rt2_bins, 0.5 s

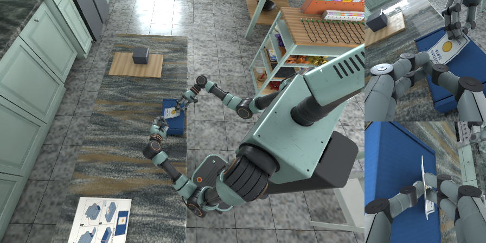R 532 11 1001, 7 89 -45, 45 37 81, 0, tips 0 -8 145, 12 5 146, -12 5 146. L 532 149 1064, 51 -76 -41, -85 -37 -38, 0, tips 0 5 145, 12 -3 146, -12 -3 146. Base. Camera 176 419 1910, 28 -36 -89, -75 -66 3

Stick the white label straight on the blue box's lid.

0 128 128 128 128 128 128 255 128 128 128 128 128 128 128 128 128 145 80 94 128 127 63 255 128 128 128 128 128 128 128 128 128 128 128 128
